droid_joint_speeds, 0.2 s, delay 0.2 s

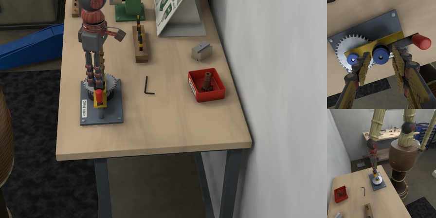R joints 1 12 40 104 0 24 -141, 488 -11 141, -1 0 -100, -64 -77 1, 42. Torso joints 409. Camera 69 -1293 1181, 34 67 -66, 90 -44 1

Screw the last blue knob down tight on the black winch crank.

[-0.01, 0.00, -0.01, -0.01, -0.05, 0.02, -0.21, 0.83, 0.000]
